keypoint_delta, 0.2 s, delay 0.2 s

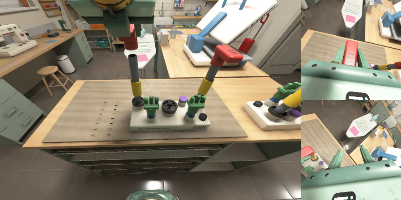R 45 -82 385, -30 61 74, 41 -62 67, 53. L -53 57 287, -3 57 82, 100 1 4, 36. Base. Camera 430, 0 72 69, 100 0 0

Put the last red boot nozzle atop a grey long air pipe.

R500500500 L499518500496503497508503498 B500500500
